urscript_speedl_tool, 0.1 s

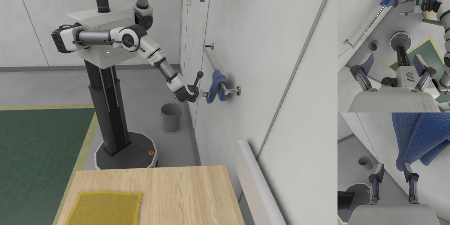R 183 595 914, 52 46 72, 81 1 -59, 50. L 123 196 1041, 0 100 0, -67 0 -74, 96. Camera 1699, 0 63 78, 100 0 0

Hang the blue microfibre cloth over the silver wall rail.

speedl(in_tool([0.003, -0.018, -0.106, 0.00, 0.00, 0.00]), a=5) # right
rq_move(123) # right
speedl(in_tool([0.000, 0.000, 0.000, 0.00, 0.00, 0.00]), a=5) # left
rq_move(0) # left
